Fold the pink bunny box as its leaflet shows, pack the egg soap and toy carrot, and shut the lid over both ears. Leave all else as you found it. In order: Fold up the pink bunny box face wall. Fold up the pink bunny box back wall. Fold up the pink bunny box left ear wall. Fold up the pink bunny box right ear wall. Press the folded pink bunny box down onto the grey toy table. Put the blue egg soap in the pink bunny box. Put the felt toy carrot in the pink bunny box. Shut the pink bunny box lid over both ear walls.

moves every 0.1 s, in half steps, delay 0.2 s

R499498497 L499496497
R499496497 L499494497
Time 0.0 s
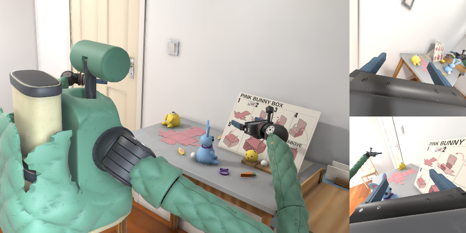C519 R581624620461507592592496539110e589671455 L407624762599507515516481403110e296682660

R499490496e501494504 L499488497e501490504
R501480496e501486504 L501480496e501482503
R501472496e500478506 L501472496e501472503
R499466497e500472506 L499466496e501466503
R499460497e501464504 L499460497e501460503
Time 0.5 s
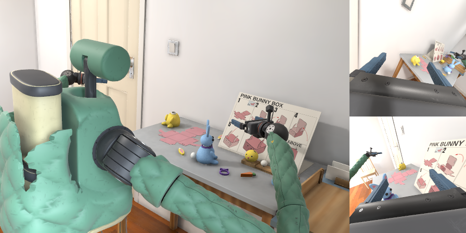C519 R581621620461507592592496539110e589668455 L407622762599507515516481403110e296679660

R499452497e503456505 L499450497e501452504
R499446497e504454508 L499444497e502448507
R499442497e504454508 L499440497e501448509
R501444498e504454508 L501444498e502450507
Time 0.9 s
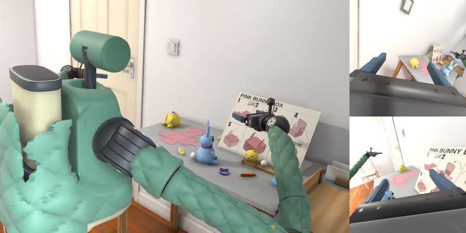C519 R581613620461507592592496539110e589659455 L407613762599507515516481403110e296670660

R501452496e501458504 L501452496e501452504
R499456496e501460504 L499454496e501454503
R499454496e501460504 L499452496e501454504
R499456497e500460506 L499454497e503456505
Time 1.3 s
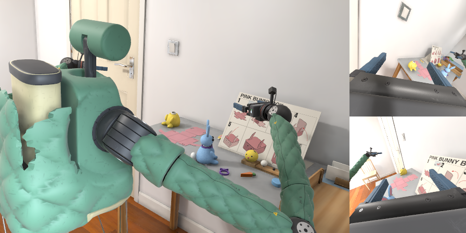C519 R581602620461507592592496539110e589649455 L407603762599507515516481403110e296660661

R499454497e500458506 L499452497e503454505
R499452497e500458506 L499450497e501452504
R499450496e502456507 L499448496e500450506
R499452496e502458507 L499452496e501452504
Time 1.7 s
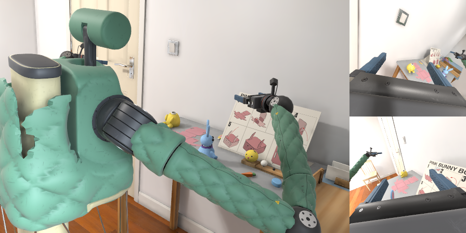C519 R581592620461507592592496539110e589640455 L407593762599507515516481403110e296651661

R499456497e500460506 L499454497e503456505
R501456498e502460507 L501454498e503454505
R501454498e502458507 L501452498e503452505
R499452496e502456507 L499450496e501452504
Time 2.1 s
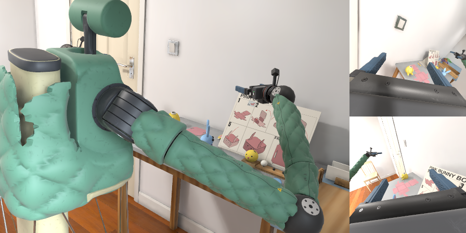C519 R581583620461507592592496539110e589631456 L407583762599507515516481403110e296642661

R499454496e500460506 L499452496e501454504
R499456496e500460506 L499456496e501456504
R499454497e502460507 L499454497e503454505
R499452497e502458507 L499450497e503452505
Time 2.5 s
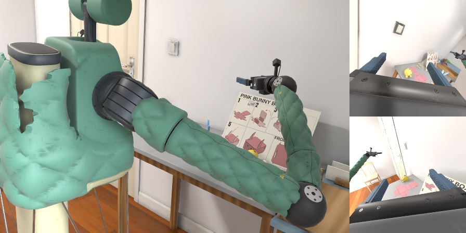C519 R581575620461507592592496539110e589622455 L407575762599507515516481403110e296633661

R499452497e502458507 L499450497e503450505
R499452496e500458506 L499452496e501452504
R499454496e502458507 L499454496e501454504
R499456496e502460507 L499454496e503454505
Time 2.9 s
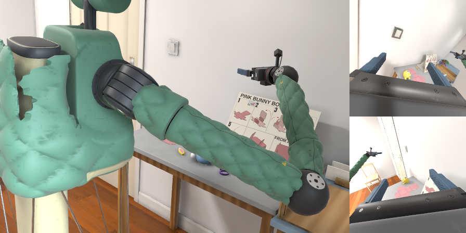C519 R581564620461507592592496539110e589612455 L407565762599507515516481403110e296623660

R499456496e502460507 L499452497e502454507
R499456497e502462507 L499454497e503456505
R499452497e502460507 L501452496e503454505
R499454496e502458507 L501454496e501452504
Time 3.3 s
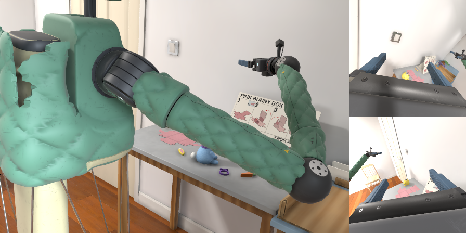C519 R581557620461507592592496539110e589603455 L407557762599507515516481403110e296615661

R499454496e502460507 L499454496e501454504
R499456496e502462507 L497454497e503456505
R499458497e499462508 L499456496e503456505
R501466496e498464506 L501464496e502456501
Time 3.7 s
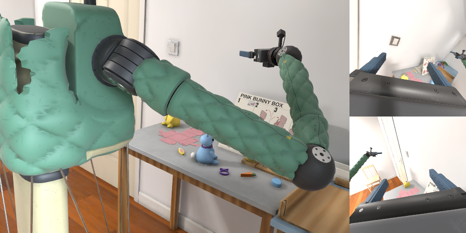C519 R581547620461507592592496539110e589595455 L407547762599507515516481403110e296606660

R499476496e498476506 L499474496e502468501
R499482496e500486506 L499482497e501478504
Re503496505 L499490497
hold
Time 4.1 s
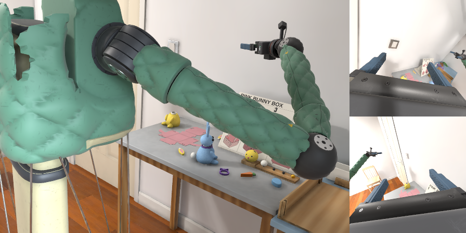C519 R581542620461507592592496539110e589589455 L407542762599507515516481403110e296600660

hold
hold
hold
B500500502
B500500508
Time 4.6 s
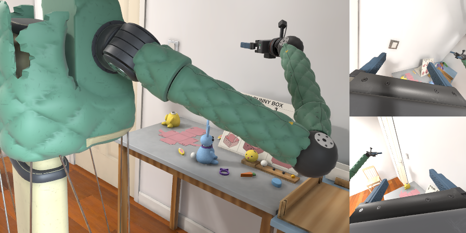C519 R581541620461507592592496539110e589588455 L407542762599507515516481403110e296599660

B500500518
B500500529
B500500539
B500500548
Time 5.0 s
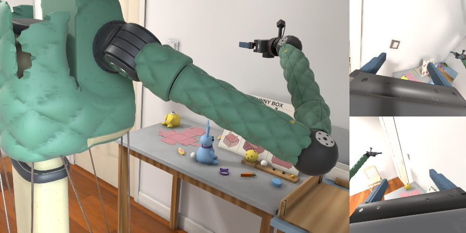C519 R577541628457507590590497543110e593588463 L396542761598507520521481404110e290599654

B500500557
B500500566
B500500572
B500500577
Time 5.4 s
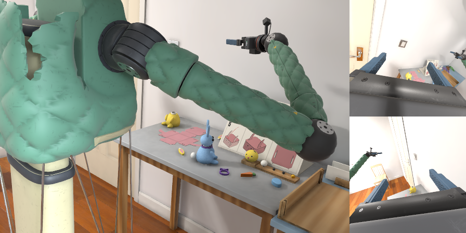C519 R563541648445507583583496555110e602588492 L366542756594507533534481408110e273599631

B500500581
B500500582
R501496496 B500500586
B500500583
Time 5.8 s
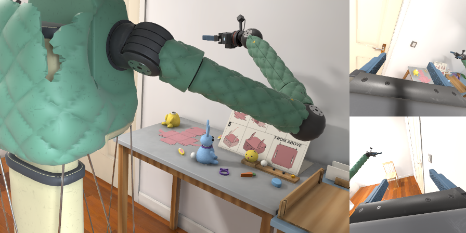C519 R530541681426507567567496574110e608588534 L313542735583507556556481419110e255599595

B500500583
B500500580
B500500575
B500500567
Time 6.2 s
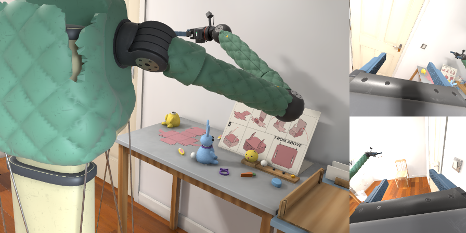C519 R493541703412507547547496588110e603588579 L269542704567507574573481435110e246599554

B500500561
B500500553
L503496497 B500500544
B500500534
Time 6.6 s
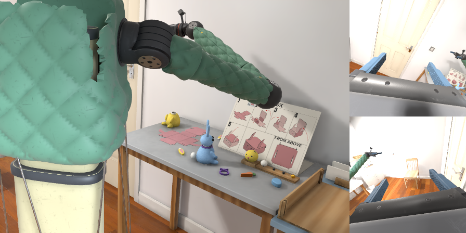C519 R463541713405507531531496595110e593588610 L242542675553507584584481449110e246599523

B500500523
B500500513
hold
hold
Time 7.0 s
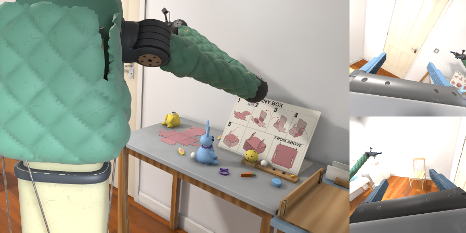C519 R450541715403507524524496597110e587588623 L232542662547507588587481455110e247599511

hold
hold
R501504496492500499500 L527506507502506501500 B500500500
R499512496483502501500 L559516518504512499494
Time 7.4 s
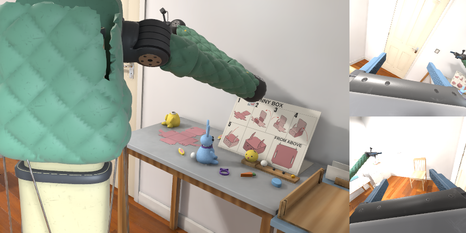C519 R450541716403507524524497597110e587588623 L232542661547507588587481455110e247599510

R499520496475502500500 L595526532507520498500
R499526496470502501500 L618534539507524498491e499520534
R502530494464504501500 L632538542507526498500e496516537
R501532492460504499500 L632538540507526498496e497518541
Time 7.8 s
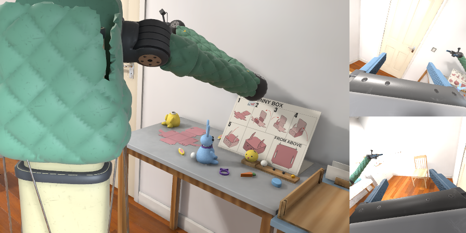C519 R449545715403511524525513596110e589585622 L249548668558503582581482444101e248603515

R501536490456504498500 L635540539506526496500e496520549
R499538491457506496500 L633542538506526494496e496518551
R501538492460508495500 L628542534506524496500
R501538490460508495500 L630542535504522495496
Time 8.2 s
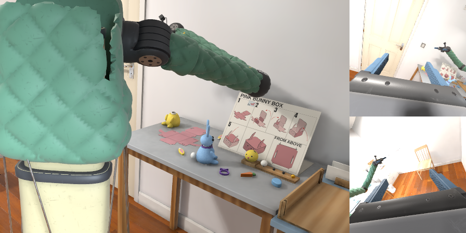C519 R449552714404518522528537589110e591580622 L273555675570499572570483431093e248608523

R504540489458508494500 L632542534504522495500
R504542487458508492500 L631542531504520495496
R506542487459508490500 L632542529501518496500
R509546486460510489500 L634544528501518496496e497510573
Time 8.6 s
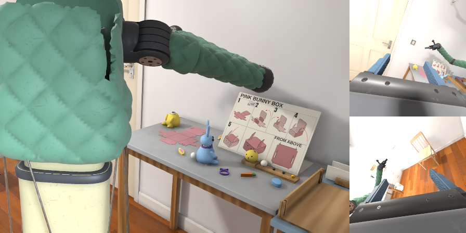C519 R449561713406528521534560572110e593575621 L299565684580494559558483420085e248613534

R511546487462512487500 L630546527501518498500e502512577
R510548482463512485500 L629548524501516498496e509520579
R512548483463514484500 L632548523499516497500e516528585
R515550482463514484500 L632550521498516499496
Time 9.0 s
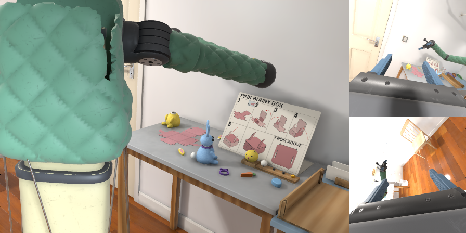C519 R450571711411542518545574550110e595570621 L326575690587491548546482413077e249616548

R517550480464514482500 L628548520499516502500
R518552479465516478500 L631550518499516504496
R520554477468518477500 L633552519497516503500
R521556475470518475500 L632552517496516505496
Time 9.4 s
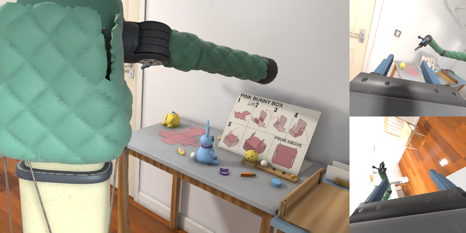C519 R453582707419557514558578524110e596566622 L353585695592490538536481409069e254623564

R523558474470520475500 L628552515497516508500
R525558475473520474500 L628554515499518510496
R528560473475520473500e496486511 L628556513498518512500
R530562472479522470500e496488511 L629556512499518515496
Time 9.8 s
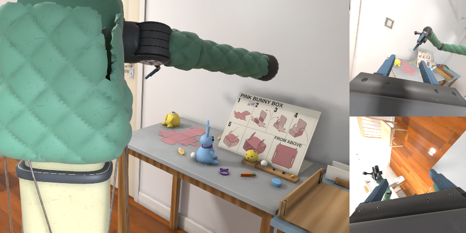C519 R458596702434574509574567495110e596563622 L384598700597495525523480405061e264630583

R533564471481524468500 L627558511499518516500
R535566470483524469500 L629560512500520519496
R538568468485524468500 L628560509501520522500
R541570467488524466497 L628562507503522524496
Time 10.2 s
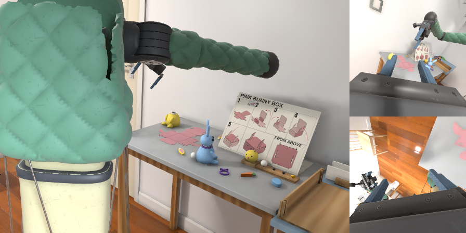C519 R464608697450586508583550476110e596561622 L407609702599503513514481403053e276634602

R544572464491526465500 L626562506502522526500
R546574465494524466500 L622562507503520528496
R546574463499524466500e497512503 L625564506506522532500
R546570465502522469500e497512501 L621564505508522532496
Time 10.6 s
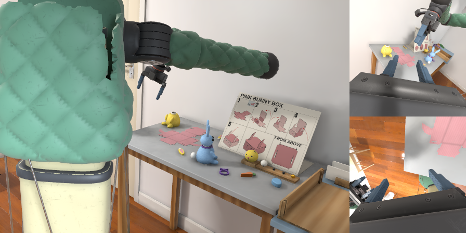C519 R473624691473596507586528458107e596563622 L434622704598520498501484401045e292634623

R548570463506522470500e497518497 L621564503509522535500
R548570463508520471500e500522494 L620566502513520536496
R548568463509518473500 L617564503515520537500
R547566465510516476500 L615564503516520539496
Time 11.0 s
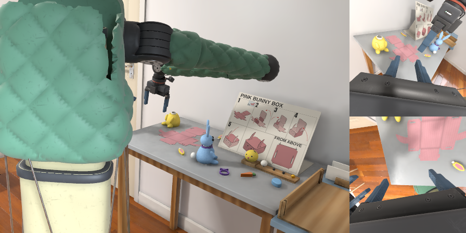C519 R485641683498599513582509443107e596566620 L463638706588545484487489401037e312630643

R543560466511514479500 L615564503520520540500
R537552470513512481500 L611564501522518541497
R532542475510510484500 L590552503520514534500
R524532479508508488500 L565536501516510527500
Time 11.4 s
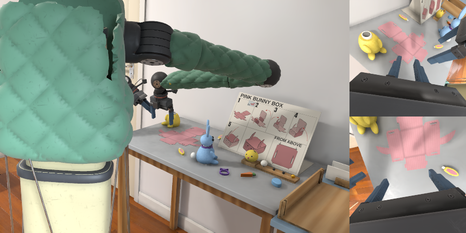C519 R493653678513597519577502436107e597571616 L485651707572566479476496403030e337621660

R513516487 L529516501510506514500
R502504494 L509502499
hold
hold
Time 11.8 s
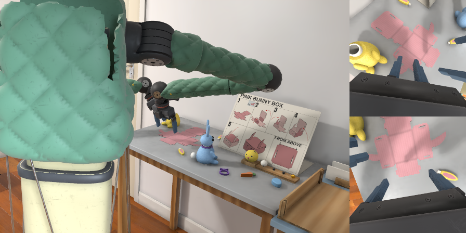C519 R498660675520595523574500432107e598573614 L496658708559579482470500405030e348617665

hold
hold
R499496497 L499494496
hold
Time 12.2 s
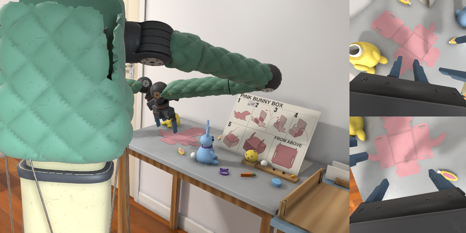C519 R498659675520595523574500432107e598573614 L496658708559579482470500405030e349617665

R497496497
R497496497
L499496497
hold
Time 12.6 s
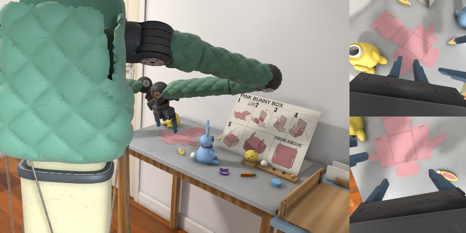C519 R498659674520595523574500432107e598573614 L496657707559579482470500405030e349617665

R500506500497500503500 L501508496e519512494
R501522503488500511500 L504532495
R504534506482500517500e503496497 L507552492499500502500
R504536508479500518500 L508556494499498502500
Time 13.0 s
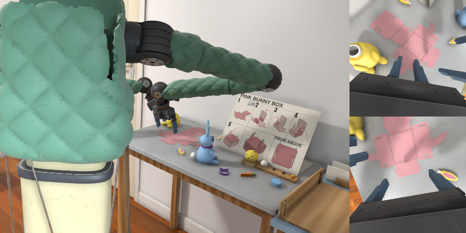C519 R498663675516597517574500432107e598573614 L497662707559579481470500405030e350619664

R502536507478500520500 L506548494
R502536507480500521500 L501536496
R503532505484500516500 L501524498
R499528502 L499516497
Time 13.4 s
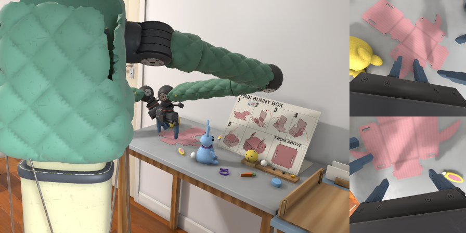C519 R499670677503600504574500432107e599573613 L499671706558579481470500405030e352622662

R498522499 L499510497
R497516497 L499506497
R499510497 L499506497
R499508497 L499510497
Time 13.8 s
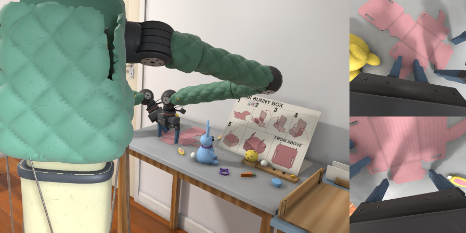C519 R499676677500600500574500432107e598575613 L499675706558579482470500404030e353623661

R498506499 L499508497
R498504499 L499508497
R500502500
hold
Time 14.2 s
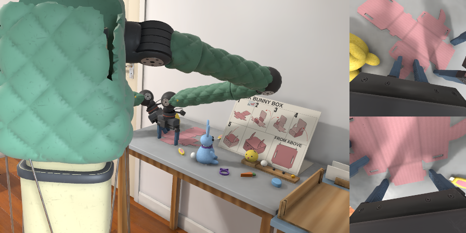C519 R499677677500600500574500432107e597576613 L499675706559579482470500404030e353624660

R500502500500500500460
R500502500500500500460
R500502500500500500460
R500502500500500500460
R498502499502500501490
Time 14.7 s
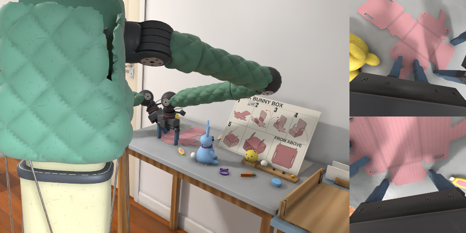C519 R499677677500600500574499432095e597576613 L499675706559579482470500404030e353624660

R498502499503500499490
R498502499500500500490 L499508497
R498502499500500500500
hold
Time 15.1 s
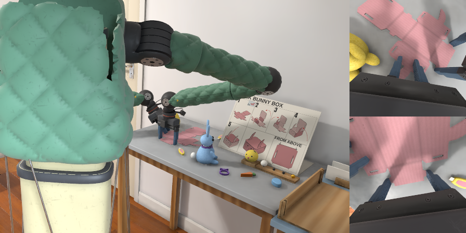C519 R499677677500600500574500432095e597576613 L499675706559579482470500404030e353624660

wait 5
R498492499497500503500
R499482502494500506500e500488506
R501472503491500509500
R503468505491500509500
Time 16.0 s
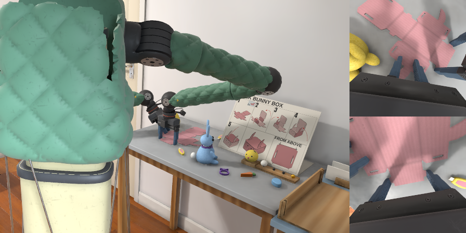C519 R500676677498600497574499433095e598575613 L499675706559579482471500404030e353624660

R506470508490500511500
R508472509492500512500
R509476511492502510500
R511480512491502509500
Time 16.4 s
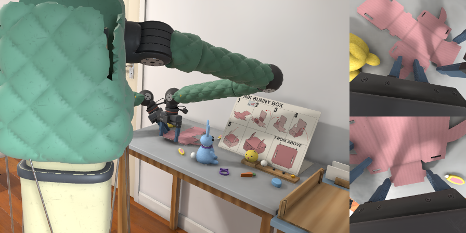C519 R501671679490599488574500433095e599572612 L499675706559579482471500404030e353624660

R512482515491500509500
R514486515491500509500
R516490516491500509500
R515494518491500509500
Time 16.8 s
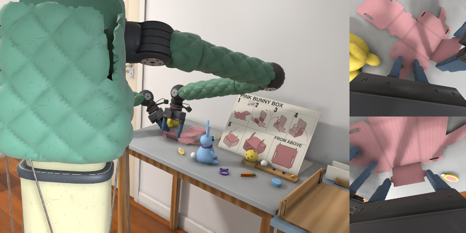C519 R503668681483597482574500432095e600571612 L499675706559579482471500404030e353624660

R515498518491500509500
R516500516491498508500
R514504515491498509500
R514506515491498509500
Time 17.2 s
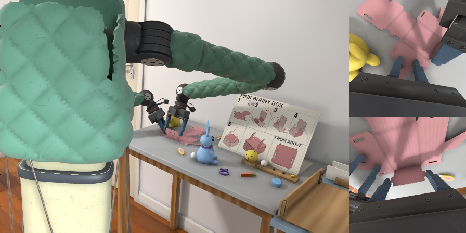C519 R506667684476594474573500432095e600571612 L499675706559579482471500404030e353624660

R512510515491500509500
R511512512491500508500
R506508508494500504500
R499504502497498501512
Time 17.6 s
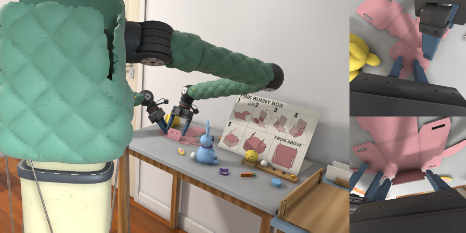C519 R509669688469589468573501432095e598573613 L499675706559579482471500404030e353624660

hold
hold
R499498497501500498500
R499494497503500497500
